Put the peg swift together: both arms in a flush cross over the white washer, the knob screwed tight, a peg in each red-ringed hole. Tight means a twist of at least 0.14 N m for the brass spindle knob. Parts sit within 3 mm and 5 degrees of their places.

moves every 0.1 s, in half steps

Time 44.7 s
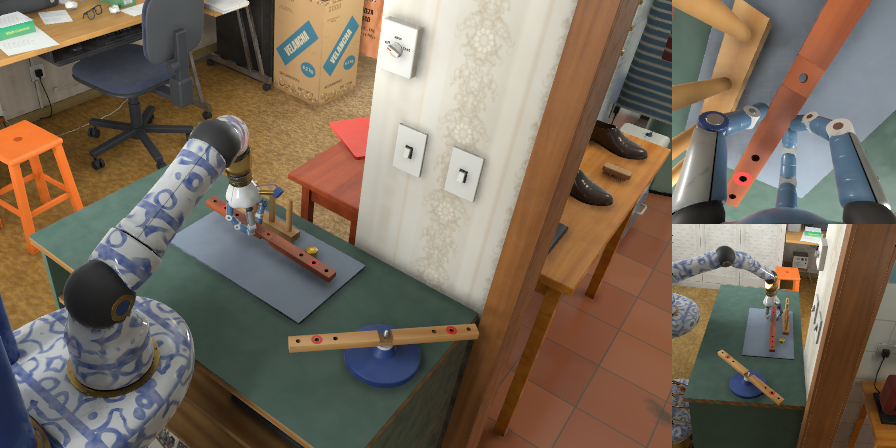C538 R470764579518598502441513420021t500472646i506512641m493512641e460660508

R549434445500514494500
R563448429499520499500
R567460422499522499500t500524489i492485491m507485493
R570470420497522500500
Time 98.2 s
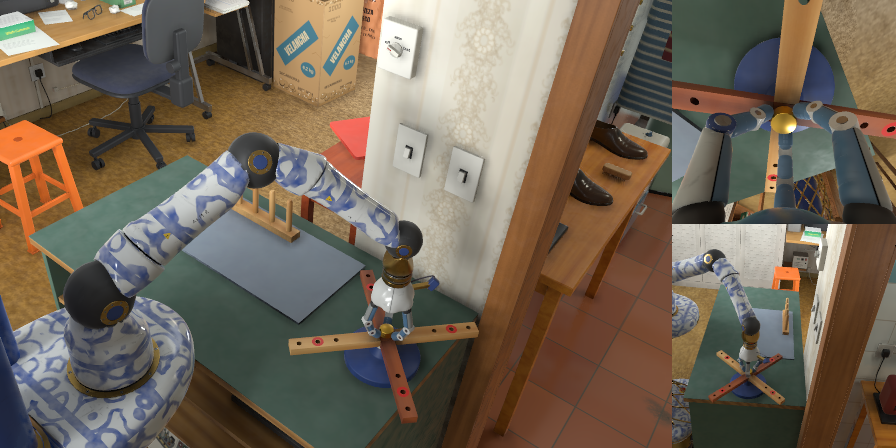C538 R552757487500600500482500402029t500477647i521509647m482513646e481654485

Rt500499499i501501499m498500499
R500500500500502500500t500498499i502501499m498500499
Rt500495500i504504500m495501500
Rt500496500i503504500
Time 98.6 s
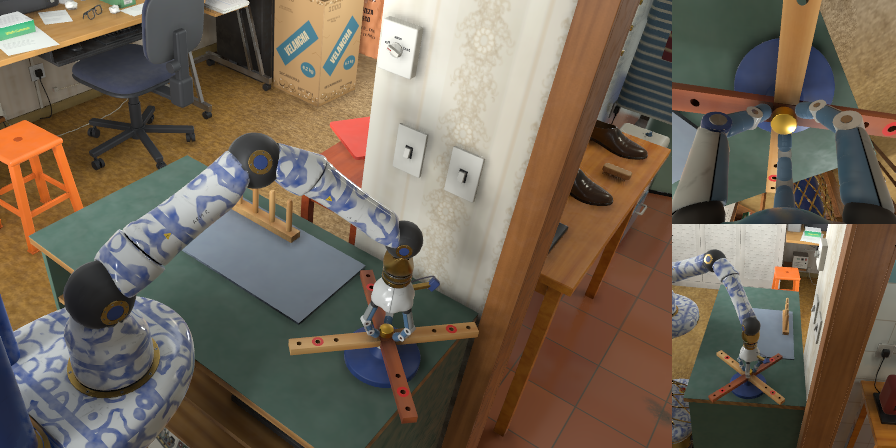C538 R552757487500600500481500402035t500474646i524511646m479513646e481654485

hold
Ri500502500
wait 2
R499486501t500504500i497499500m503498500
R497470503
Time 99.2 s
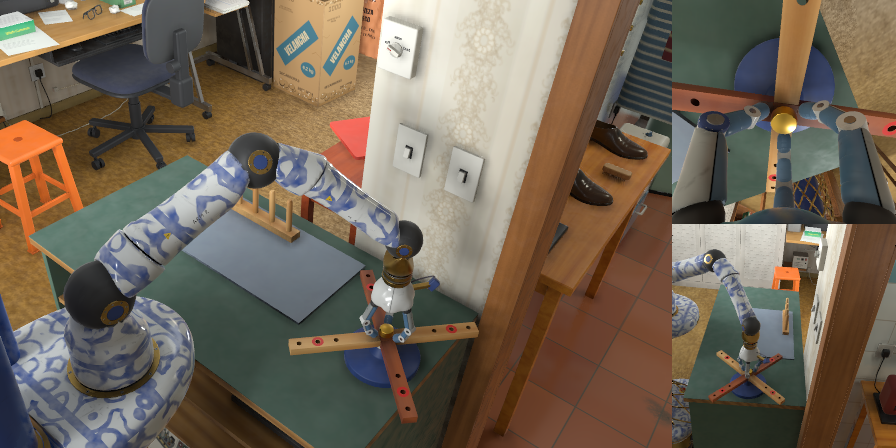C538 R552756487500600500481500402038t500473646i524514646m477513646e481653485

R493444510504496496500t500504500i497498500m503498500
R484428524507492490500t500504500i497498500m503498500
R469426549510490482500i497498500
R454440571512488475500t500504498i495497498m505497498
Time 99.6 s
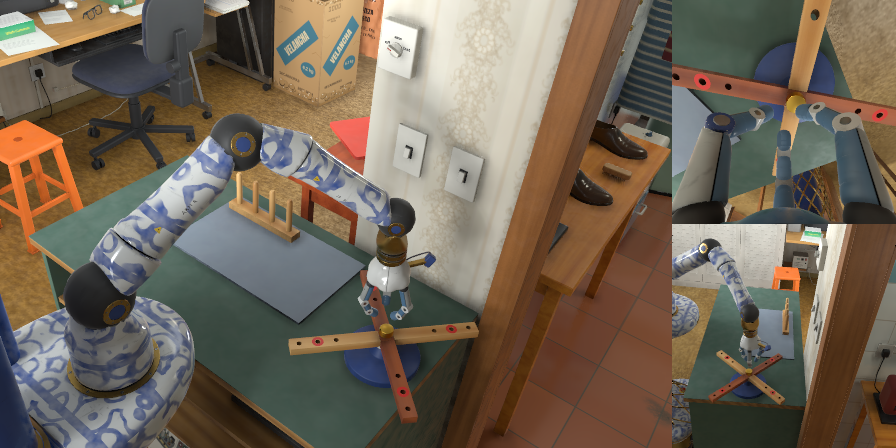C538 R550745491505600504485504401030t500478646i521512646m480511646e473643484

R446454585515486472500t500501500i499500500m501500500
R443466591513486473500t500503499i497498499m504498499
R443474593512486480500t500507498i492495497m508495497
R443480596509486486500t500499501i501500501m499501501
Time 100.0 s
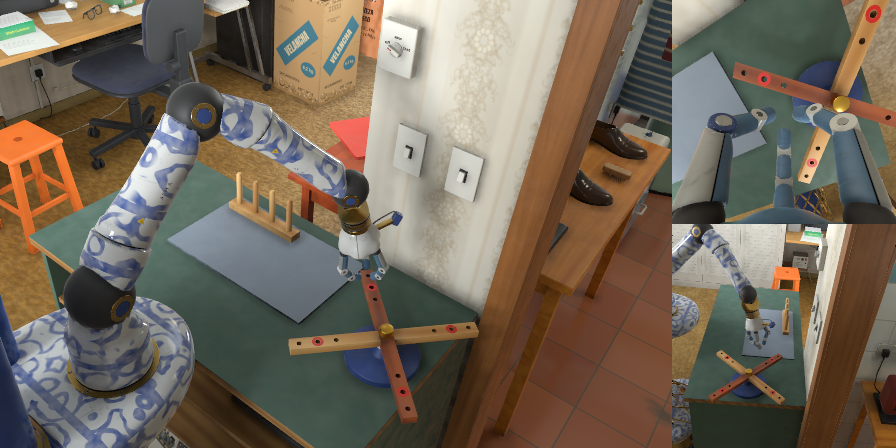C538 R539736509523596515496516401023t500481645i518510645m484510645e457631484

R441484598507486493500i502502502
R443486596504486499500
R444488598503486503500
R445488596503484503500t500499500
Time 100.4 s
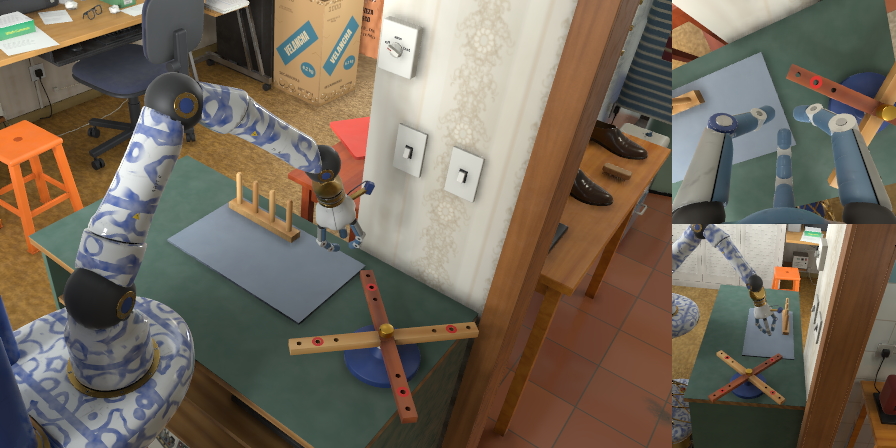C538 R526732533525594522508520402025t500479647i518511647m482511646e448630488

R444488595504484502500m499500500
R443488596504486502500
R444488598504486502500
R444490598504486502500
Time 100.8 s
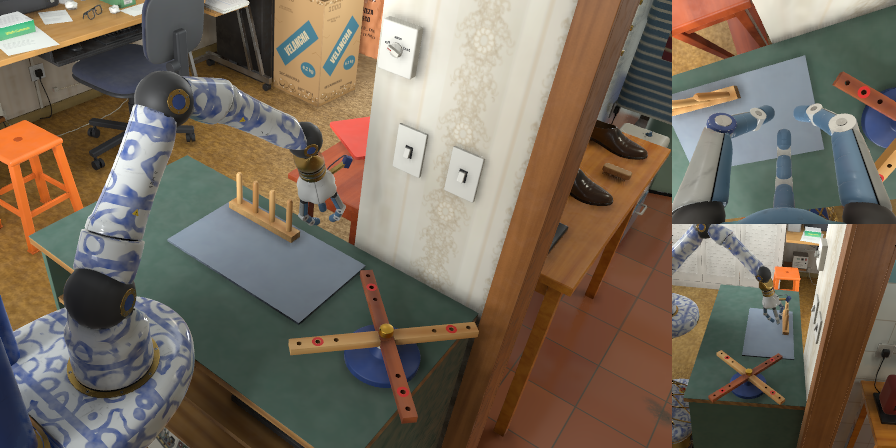C538 R514730553521594526518523404026t500479646i518511647m481511646e443633494

R442494599504484502500
R444498595503486500500
R448506591503486500500
R451512585503486500500
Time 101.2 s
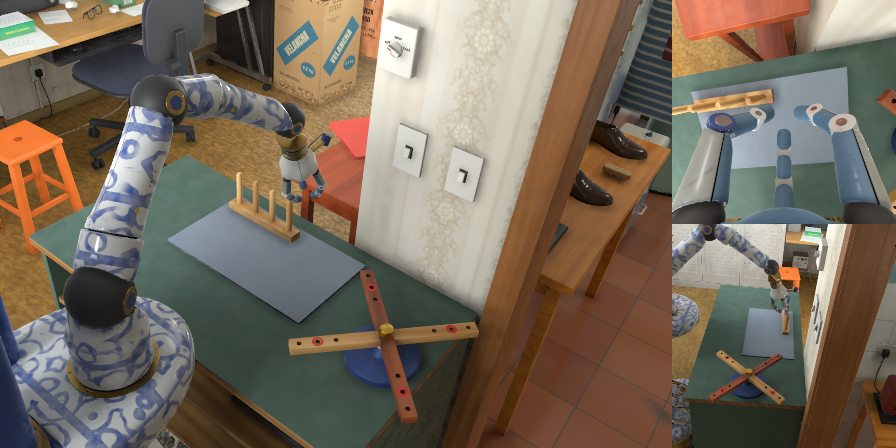C538 R502729573518594530528524407026t500479646i518511647m481511646e439638501

R460520571501488501500
R468528556499492501500
R478534538499494501500
R487534524
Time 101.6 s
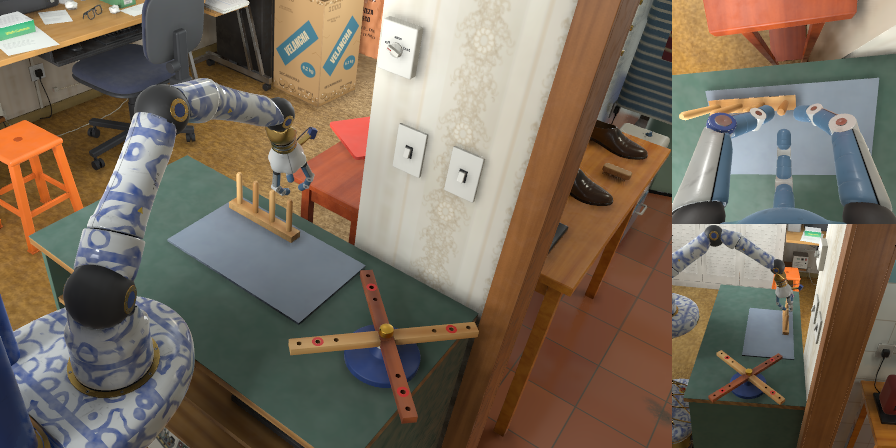C538 R496734585516594530533523409026t500479646i518511647m481511646e438646508

R494526511
R499516501
R501508499501500501500
R501502499
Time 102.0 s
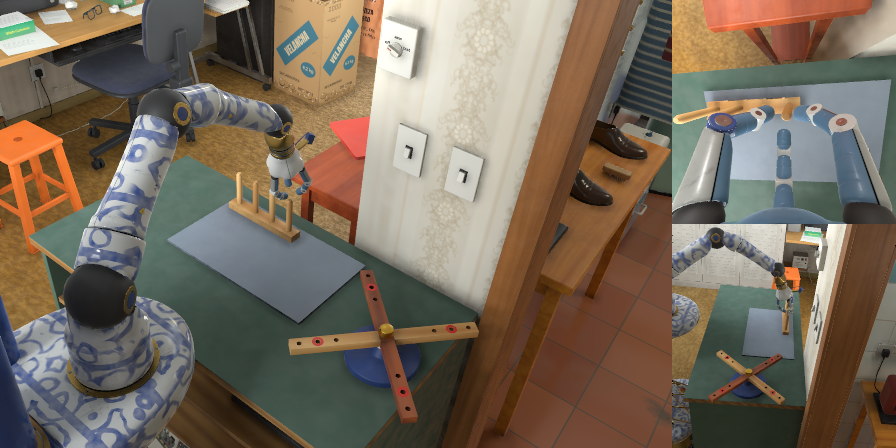C538 R494739587515594530534524409026t500479646i518511647m481511646e439648509

hold
hold
hold
R499512499
R499528499
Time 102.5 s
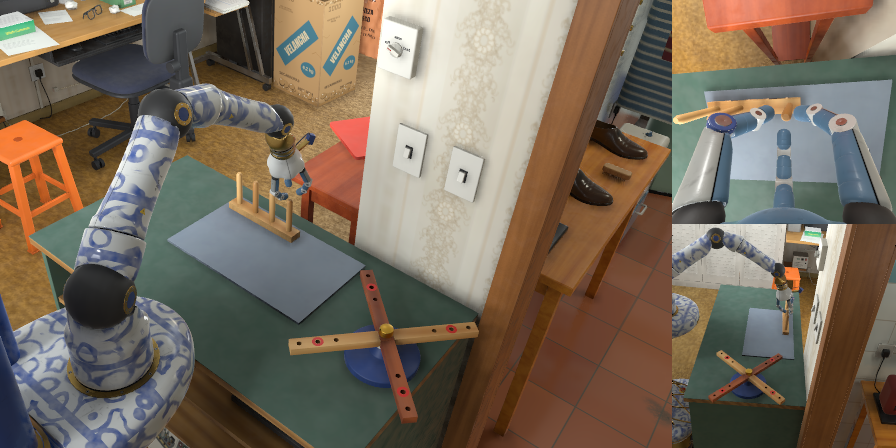C538 R494740587514594531534524409026t500479646i518511647m481511646e439649509

R499548499
R499560499
R499560499
R500550500
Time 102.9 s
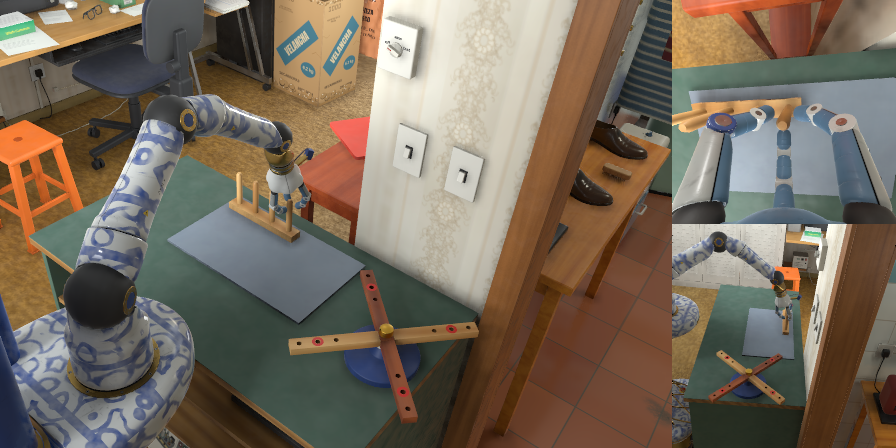C538 R494751587514594530534524409026t500479646i518511647m481511646e440653512

R500534500
R500520500
hold
hold
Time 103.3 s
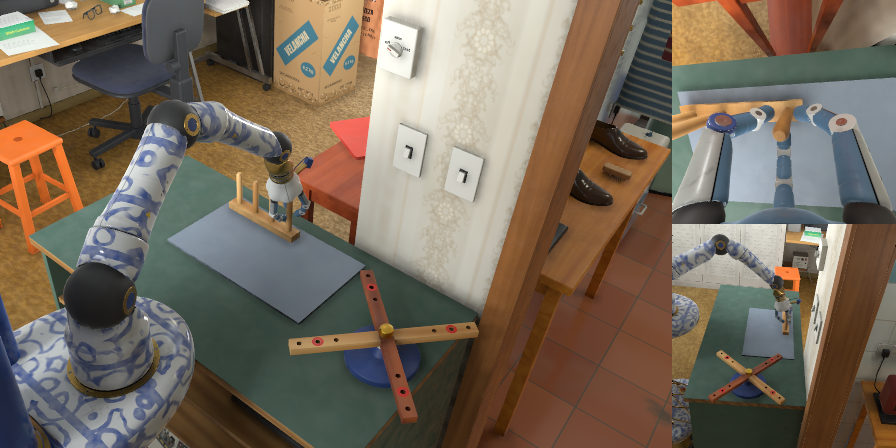C538 R494756587514594530534524409026t500479646i518511647m481511646e441656513

hold
Rt500505500i496497500m504498500
hold
Rt500505500i496497500m504498500
Rt500505500i495497500m504497500
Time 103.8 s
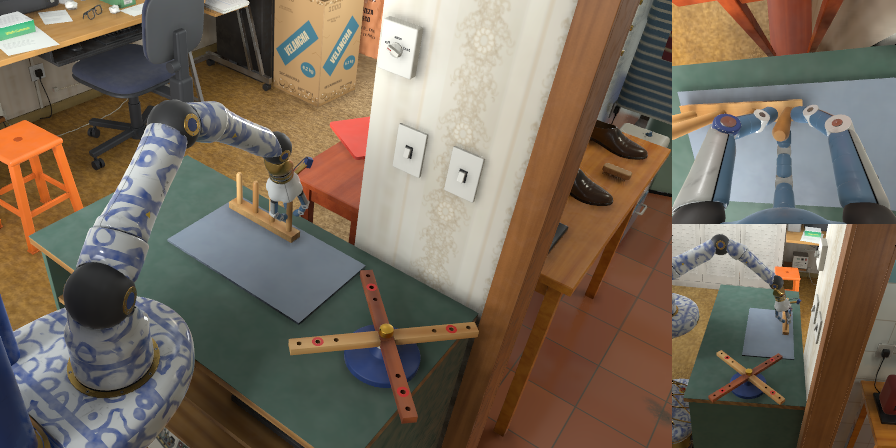C538 R494756587514594531534524409019t500483646i515509647m484509647e441656513

Rt500505500i495497500m504497500
Rt500505500i495497500m504497500
Rt500504498i494496497m506497497
Rt500512493i484490489m516491490
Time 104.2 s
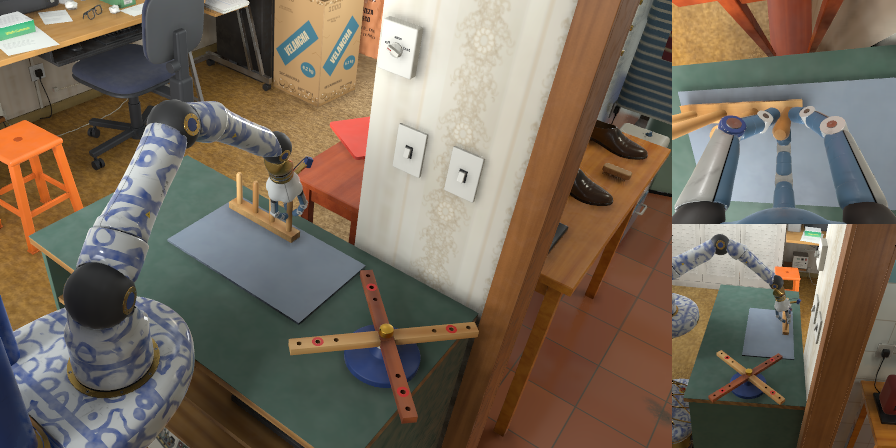C538 R494756587514594531534524409013t500486647i513507648m486508647e441656513

Rt500520487i475485480m525486481
Rt500521487i473485479m526485480
hold
Rm525486482
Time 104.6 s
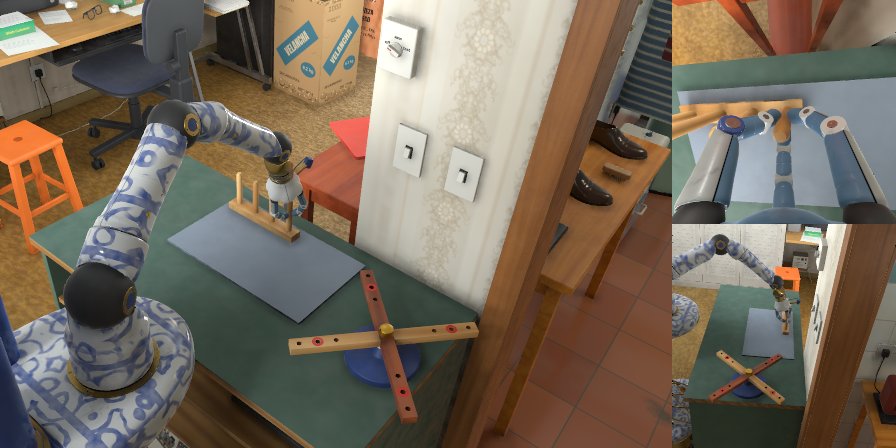C538 R494756587514594530534524409010t500488646i511506646m488507646e441656513

hold
R500500500
hold
R500492500499500499500
R500480500496500498500
R501456499494502500500
R504430493493502501500
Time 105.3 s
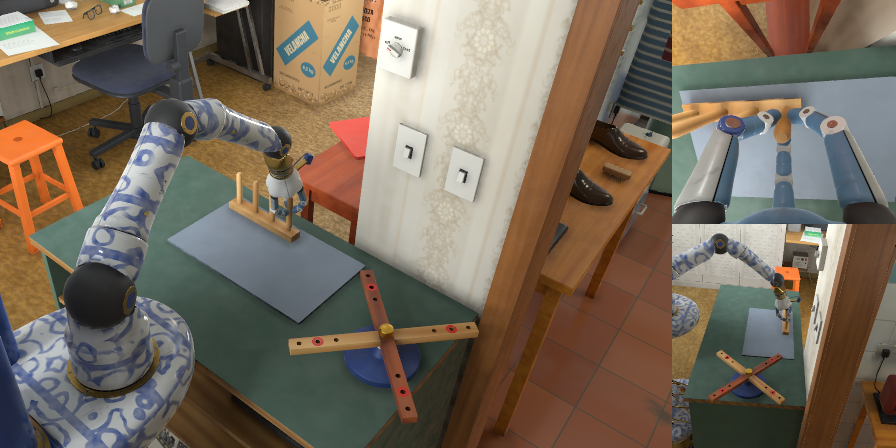C538 R494752587515595528534522409010t500488646i511506646m488507646e440655513

R513418471493504501500
R527426441496510501500
R539442416499518499500
R543456403500522500500
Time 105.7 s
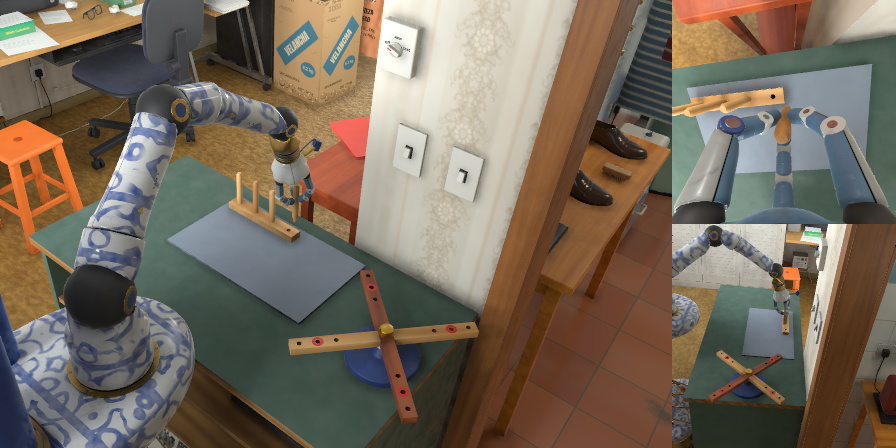C538 R499737576516596525527519406010t500488646i511506646m488507646e438644506

R545470399499522501500
R548480396497524500500
R548486396497524500500
R546488395499524501500
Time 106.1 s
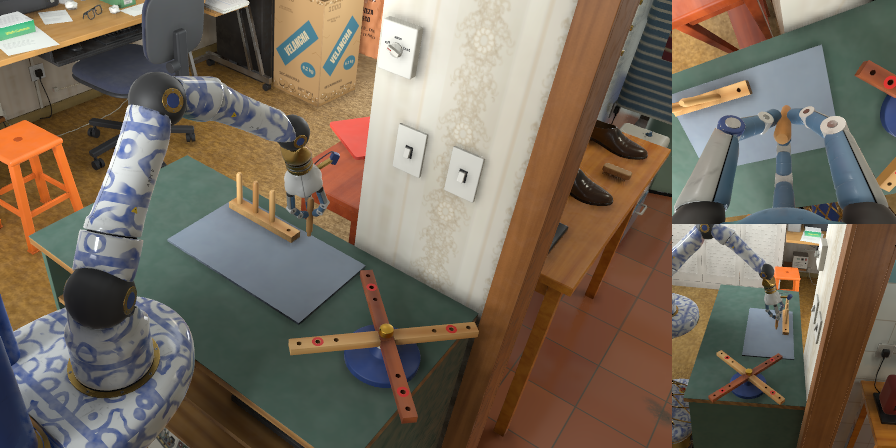C538 R509732555520596521512519403010t500488646i511506646m488507646e439634497

R549490395499524501500
R549490395497524500500
R548492396499524499500
R546492395499524499500
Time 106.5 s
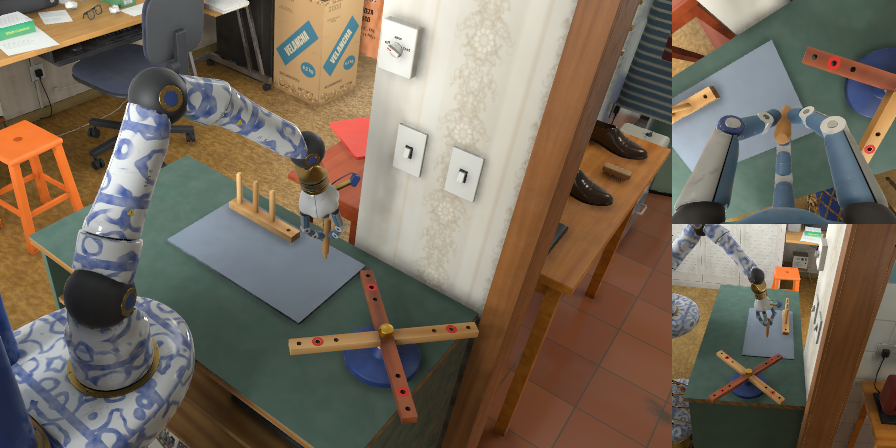C538 R519730533523596518495520402010t500488646i511506646m488507646e442629489

R548492396499522501500
R549490395499522501500
R548492396499524501500
R548492396499524499500
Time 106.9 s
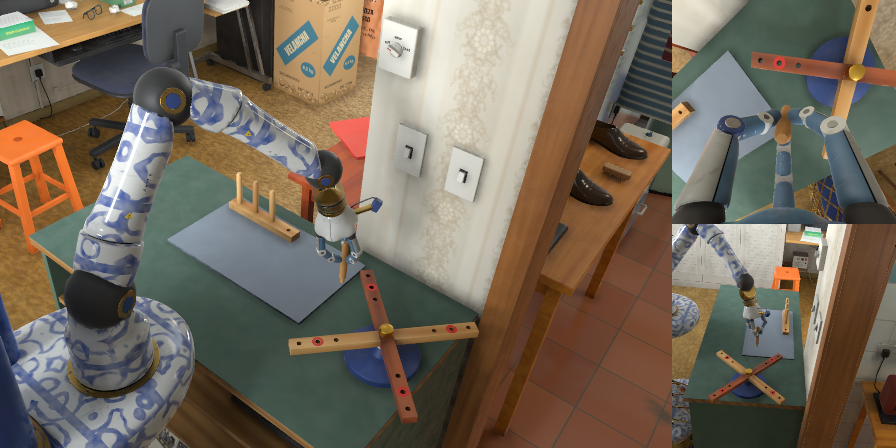C538 R527729514525596514481519404010t500488646i511506646m488507646e446626483

R548490396499524499500
R548490396499524499500
R548492396500524500500
R548494396500522500500
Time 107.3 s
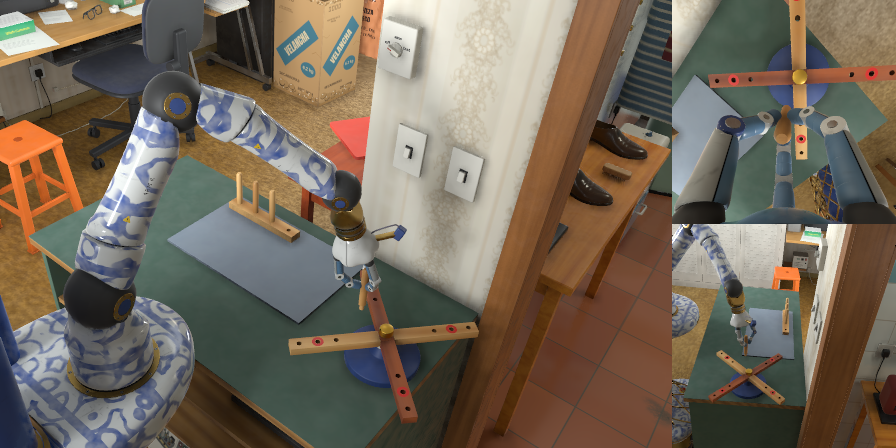C538 R537727492528596510464519409010t500488646i511506646m488507646e452625477

R548496396499522501500m526487482
R546500398497524500500
R545506402499524499500
R543512406500522500500
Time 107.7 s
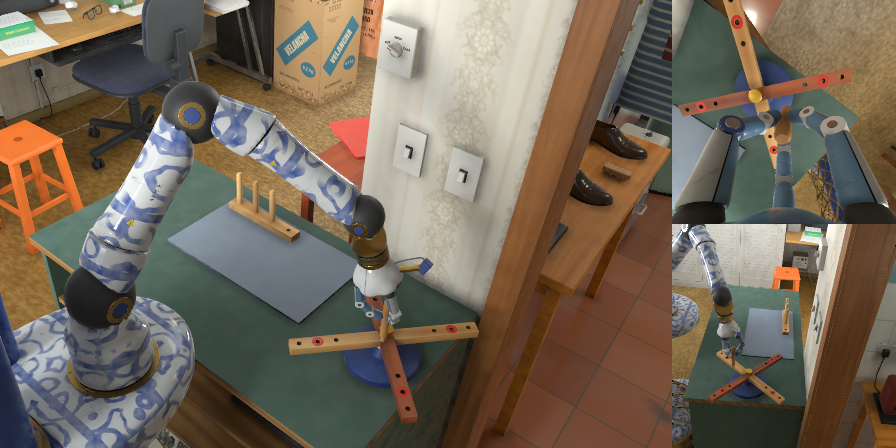C538 R547727470528596504450519416010t500488646i511506646m488507646e460627474

R537520417500518500500
R533526433499516499500
R522532451499512499500
R514536468499508499500
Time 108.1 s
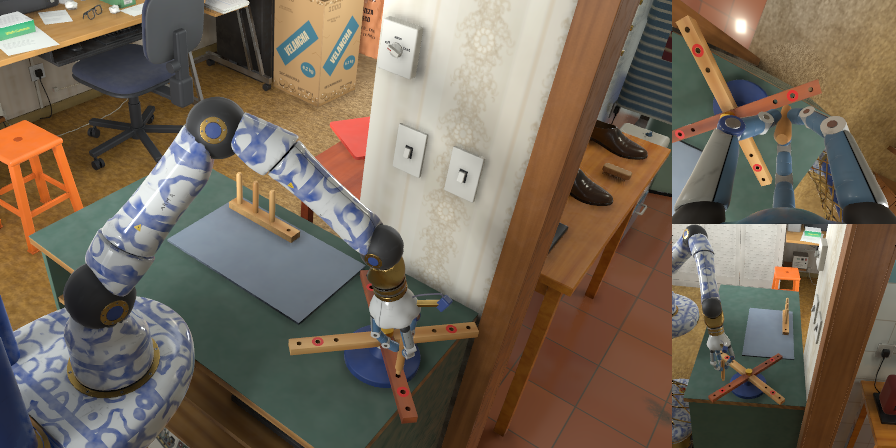C538 R555732453528596501438519423010t500488645i511506646m488507646e469631471

R508530482
R503522492
R501512499
hold
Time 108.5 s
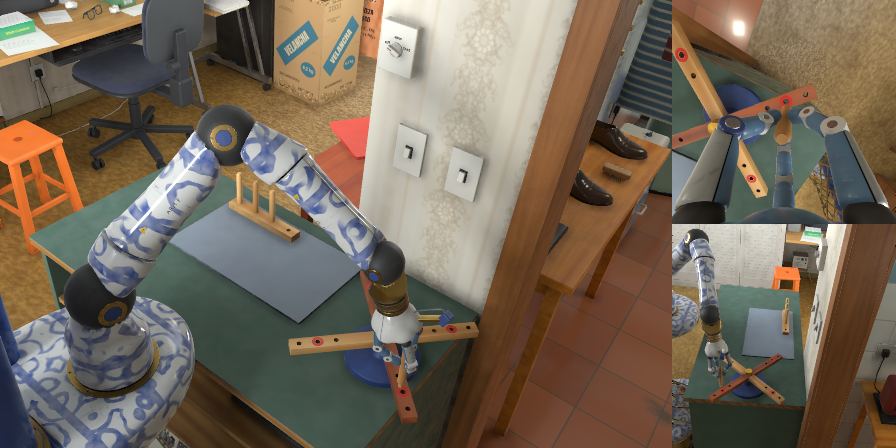C538 R556737450529596500437519424010t500488645i511506646m488507646e472634471

R500500500
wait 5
R501502501
R506504500
R508506500501500501500
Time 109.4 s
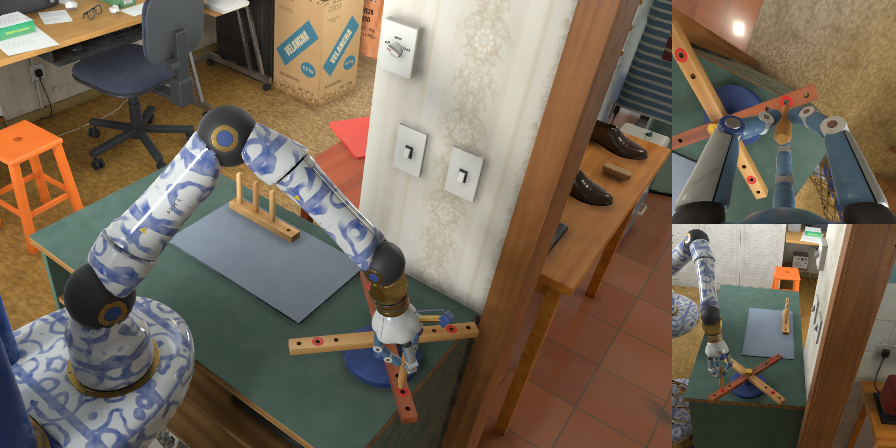C538 R557738450529596500437519424010t500488645i511506646m488507646e473634471

R508506500
R507506502
R506508503499500501500
R504510502
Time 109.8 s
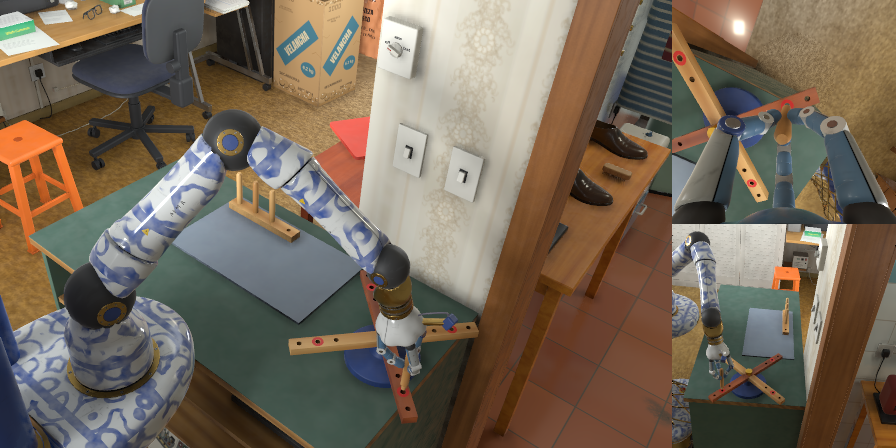C538 R558739450528596500437519424010t500488645i511506646m488507646e475636471

R503510500501500501500
R501510499
R501510499500500500500
R500510500
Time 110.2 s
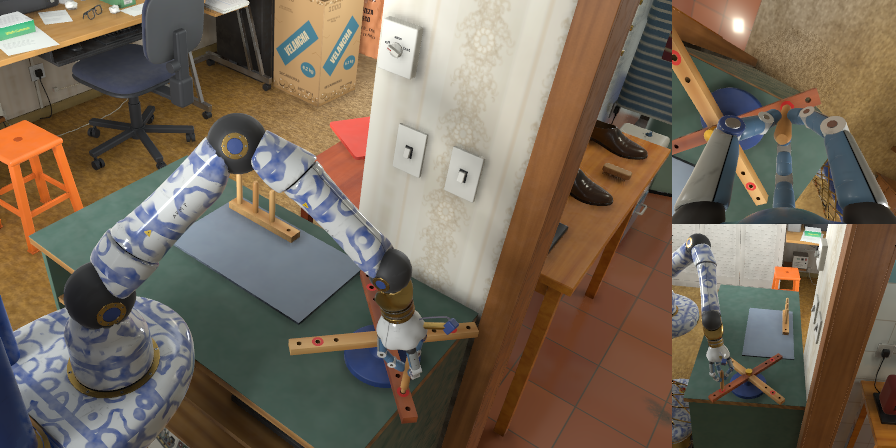C538 R559742450527596500437518424010t500488645i511506646m488507646e476637471

R500510500
R499512499
R500512500t500519489i473485479m526487482
R500510500
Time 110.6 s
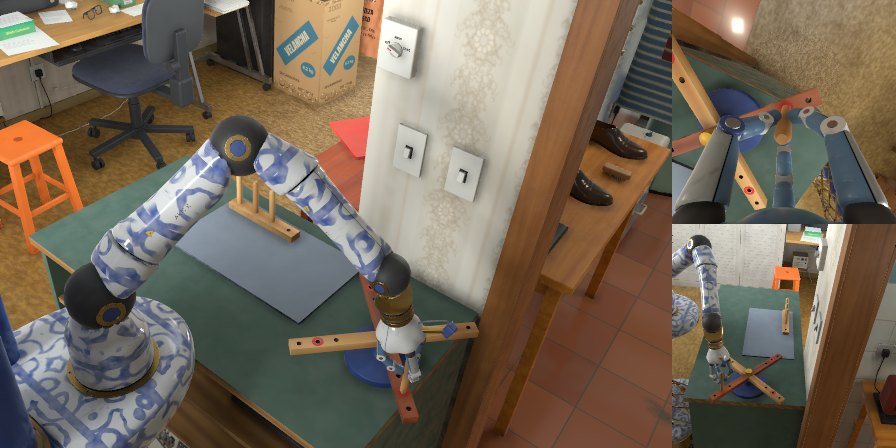C538 R559744450527596500437518424010t500488645i511506646m488507646e477638471

R500510500
R500508500
hold
hold
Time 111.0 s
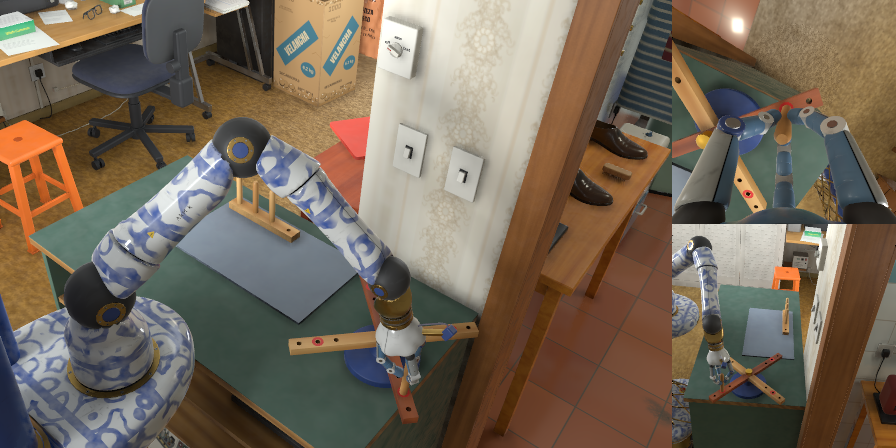C538 R559746450527596500437518424010t500488646i511507646m488507646e478639471

hold
Rt500510495i485492491m514493492
Rt500499500i499500500m501500500
Ri501500500m499500500
Rt500499500i501501500m499501500
Rt500499499i501501499m499501499
Rt500498499i502501499m498501499
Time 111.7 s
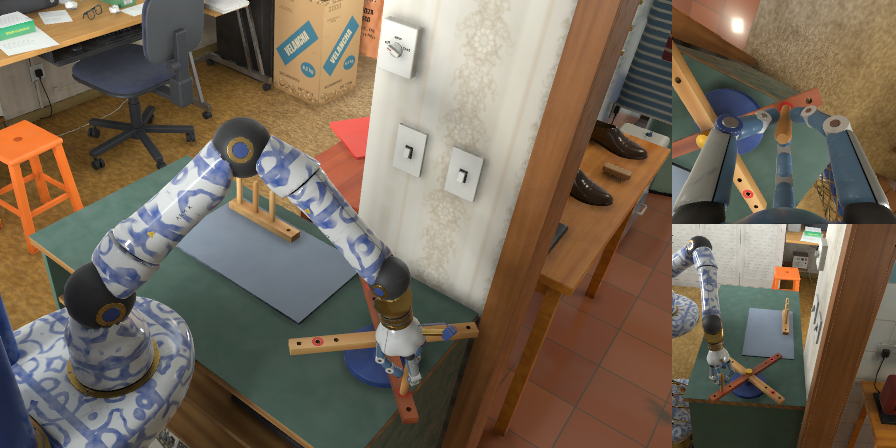C538 R559746450527596500437518424015t500485646i514508647m486508646e478639471

Rt500493500i506503500m495503500
Rt500494501i505503500
Rm497502501
Ri501501500
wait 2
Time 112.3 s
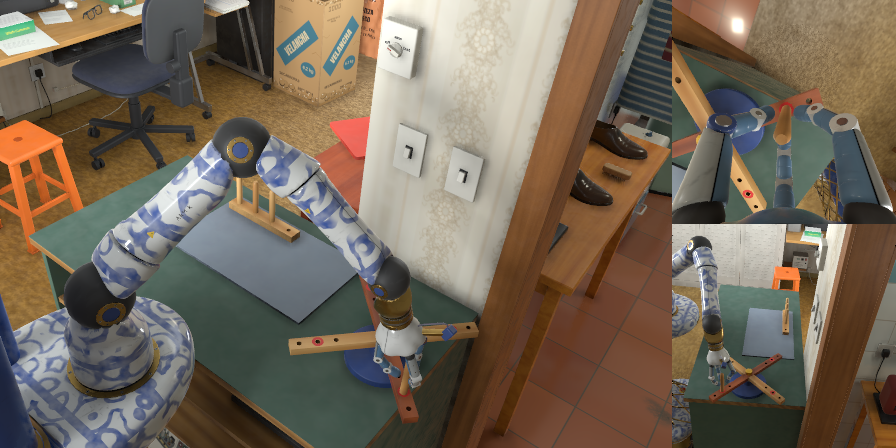C538 R559746450527596500437518424027t500479646i519511646m481511647e478639471

R500486500
R500470500
R499442501
R498420504500498500500
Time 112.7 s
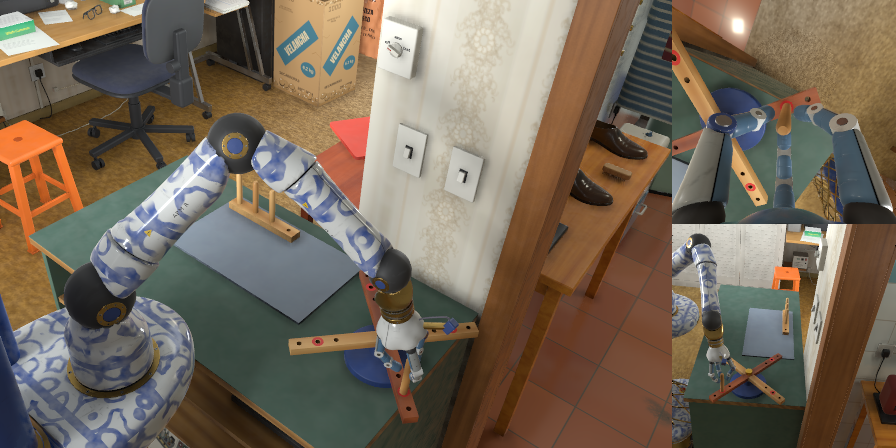C538 R559740451527596500437518424027t500479646i519511646m481511647e475636471

R490406518502492496500
R478410538503486492500
R463434566503482492500
R454460585503480497500
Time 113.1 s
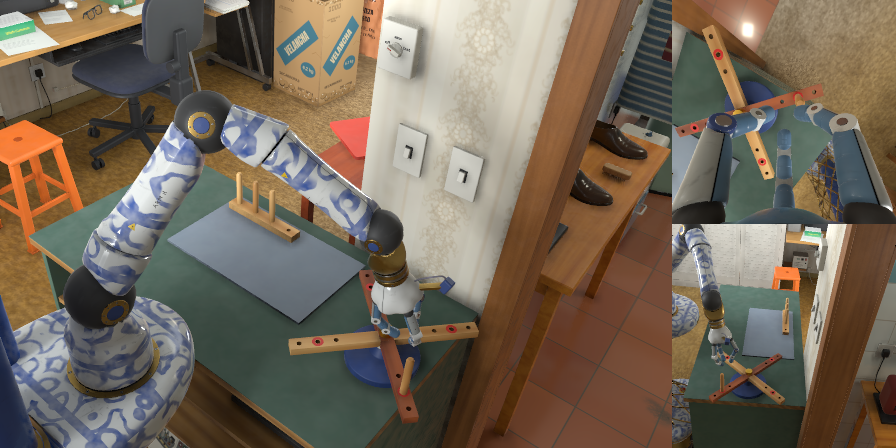C538 R555722458532595504445522420027t500479646i519511646m481511647e463626470

R450478595501480501500
R448488599500480503500
R447496601501480501500
R447500601503480503500e460492519
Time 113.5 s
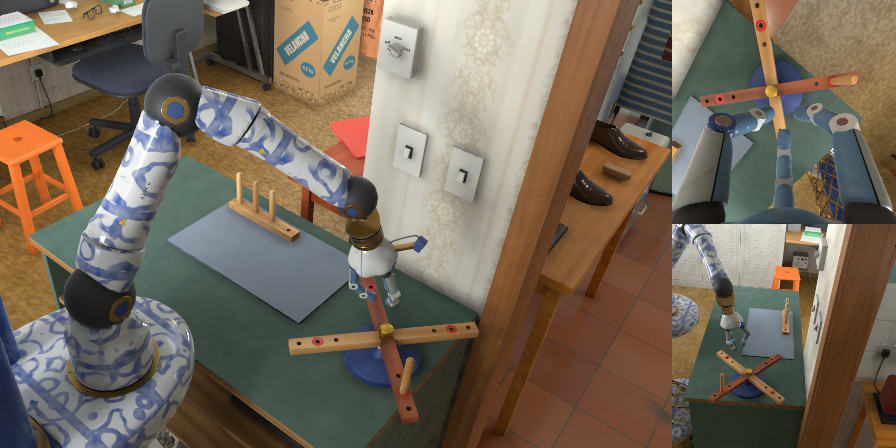C538 R544719479531595509457523413027t500479646i519511646m481511647e452622472

R447502598503480503500
R447504601501480501500
R448506599501480501500
R448506599503478503500
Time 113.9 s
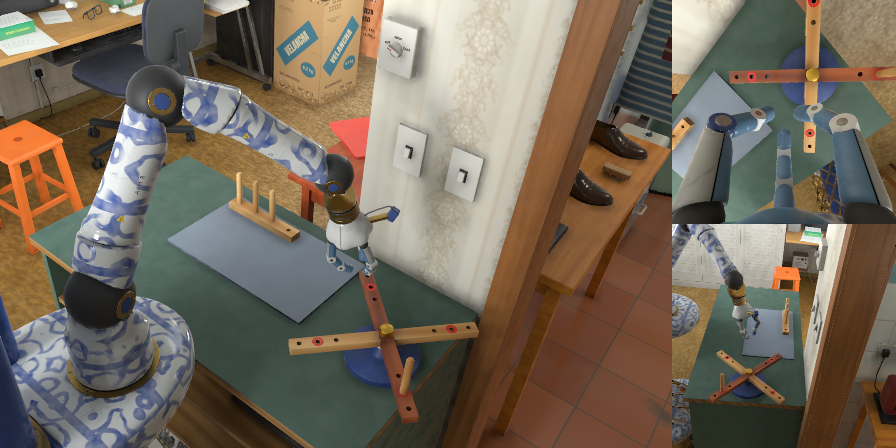C538 R533720500528595514470523408027t500479646i519511646m481511647e445622476

R448506599503478503500
R448504596503480500500
R447504598503480500500
R447506598503480500500
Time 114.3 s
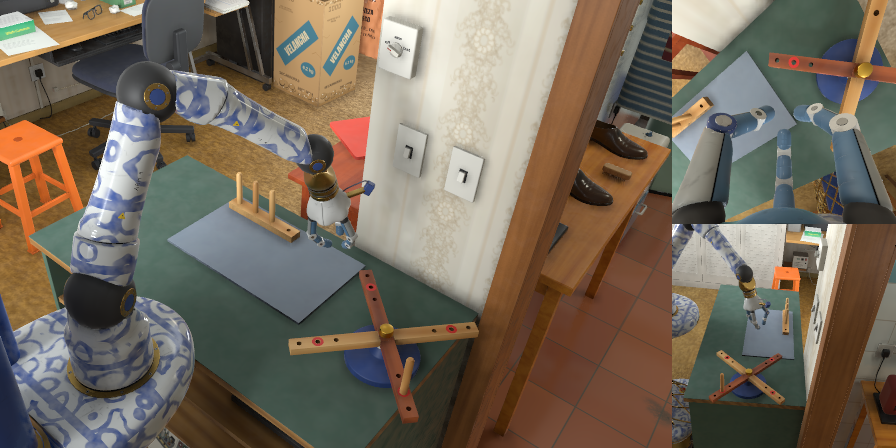C538 R522721521525595520484524404027t500479646i519511646m481511647e440622480

R448506599501480501500
R448506599503480500500
R448506599503480500500
R448504599503480500500
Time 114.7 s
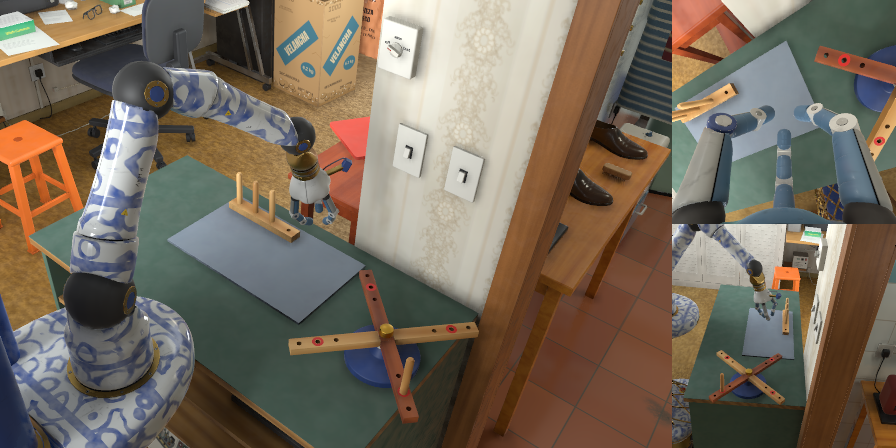C538 R511722542522595524498525403027t500479646i519511646m481511647e437626487

R447504598503478500500
R447506601504478499500
R448508599504480499500
R448510599503480500500
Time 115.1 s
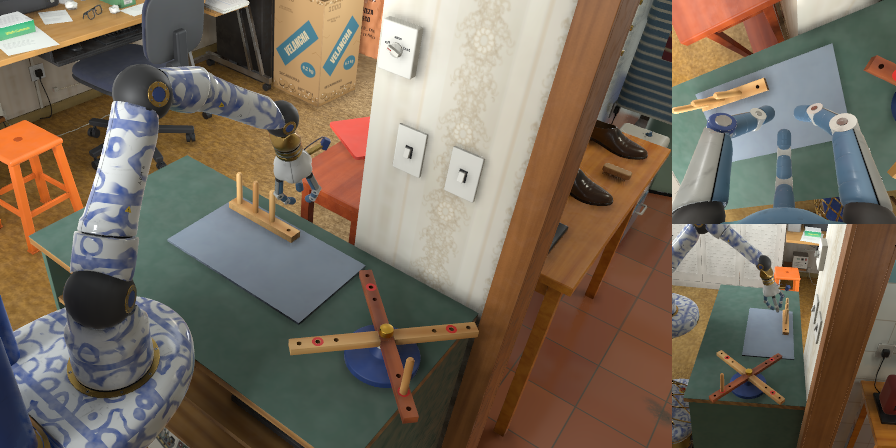C538 R501724560519594528511526404027t500479646i519511646m481511647e434631494

R448512596503480500500
R450516595504480499500
R453524589504482499500
R458528581503484497500
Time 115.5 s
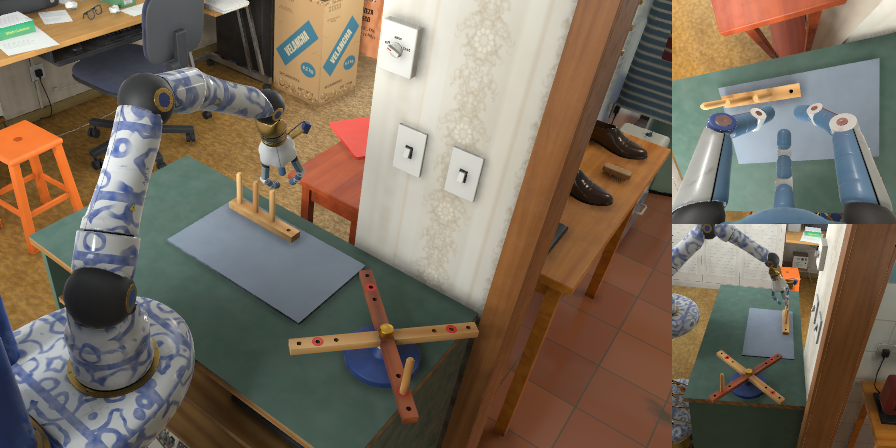C538 R489727583515594532526527407027t500479646i519511646m481511647e433639503

R464534567500484497500
R472536552499488499500
R484538535499492501500
R491536522
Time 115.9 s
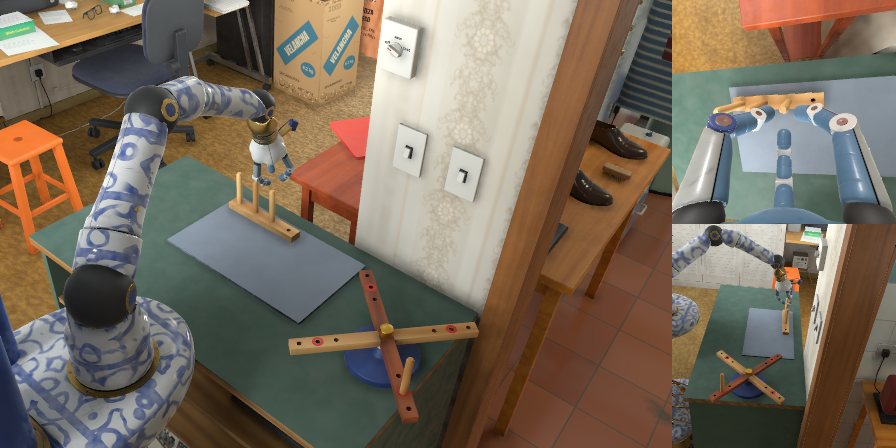C538 R483735594513594531534525409027t500479646i519511646m481511647e433649510

R496528510
R497516503
R500508500
hold
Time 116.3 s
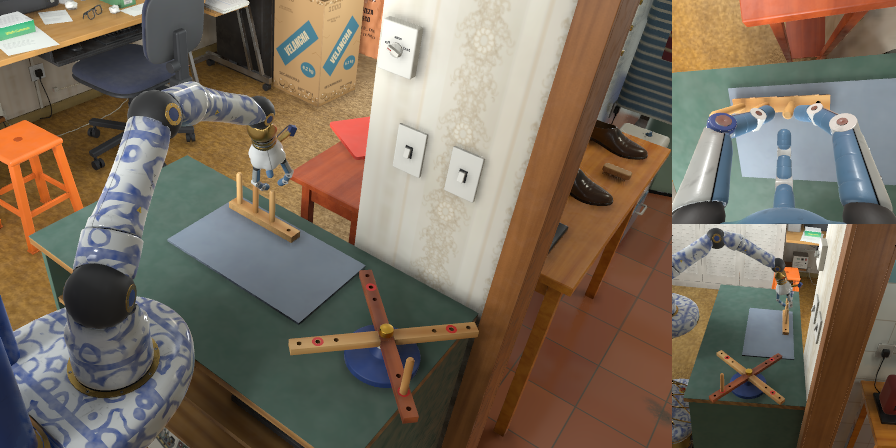C538 R482739596512594532534526410027t500479646i519511646m481511647e433651512

hold
hold
hold
R501512499
R501528499
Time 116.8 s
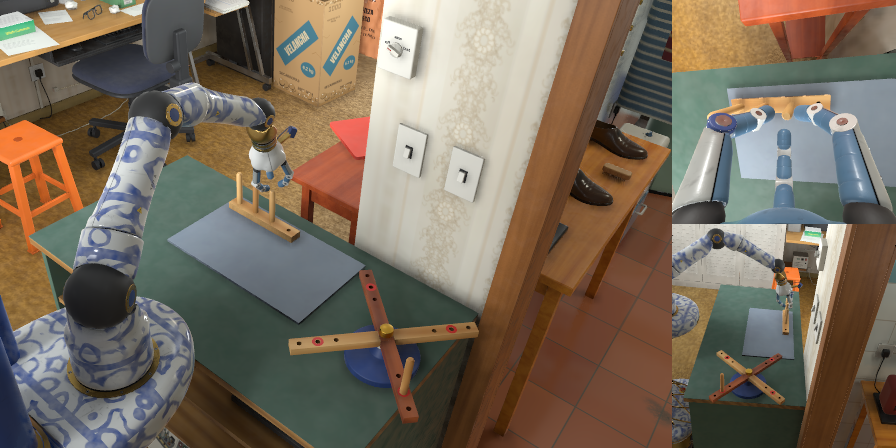C538 R482741596512594532534526410027t500479646i519511646m481511647e434651512

R503548500
R501560501
R500560500
R500550497
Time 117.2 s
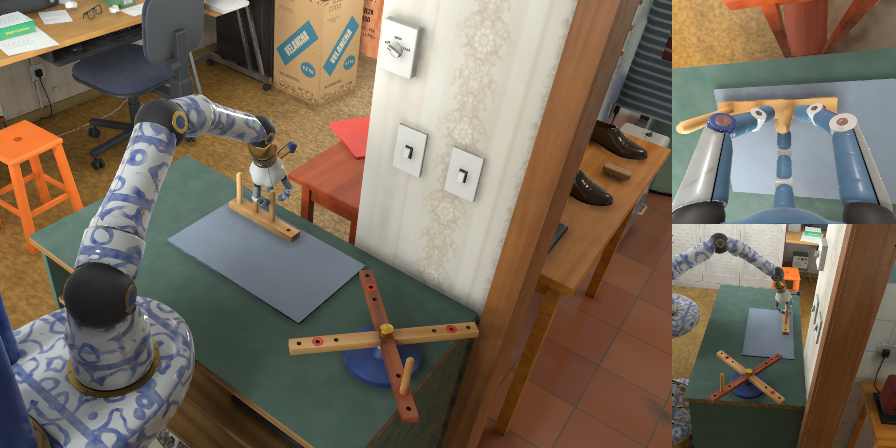C538 R482753596512594532534526410027t500479646i519511646m481511647e435657515

R500534497
R500520500
R500508500
R500502500
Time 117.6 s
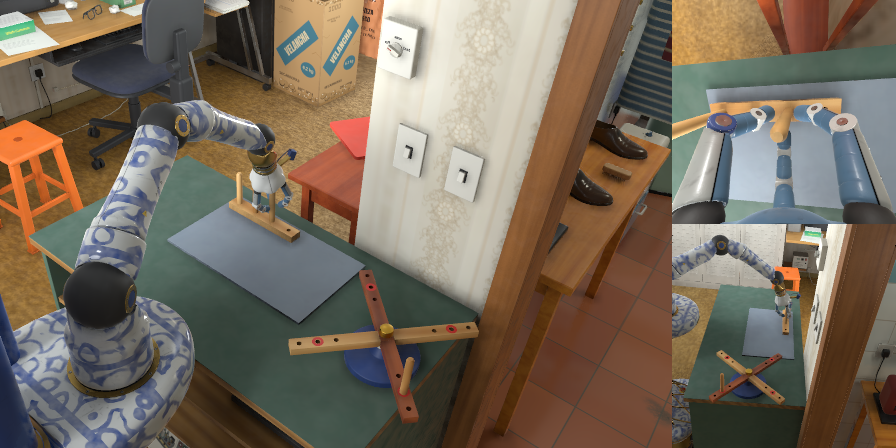C538 R482757596512594532534526410027t500479646i519511646m481511647e436659516

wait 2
Rt500504500i496497500m504497500
hold
Rt500505500i496497500m504497500
Rt500505500i496498500m505497500
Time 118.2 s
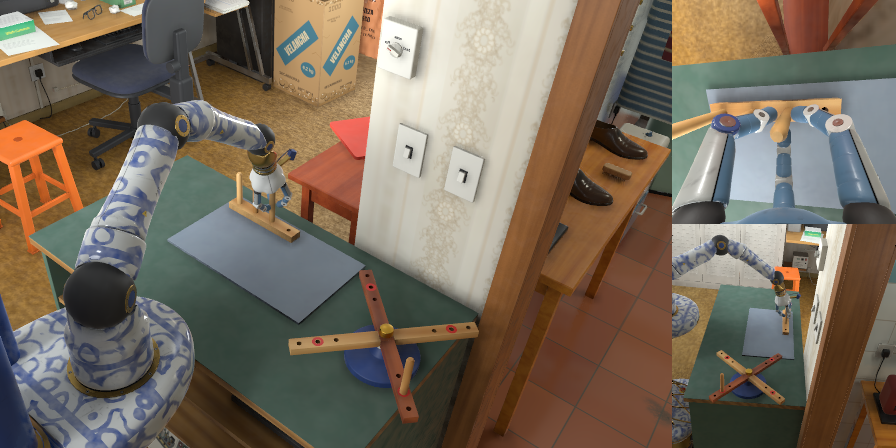C538 R482757596512594532534526410018t500483646i515508647m485509647e436659516

Rt500504500i496498500m505497500
Rt500505500i495498500m505497500
Rt500504498i494497497m506497497
Rt500512494i484491490m516491490
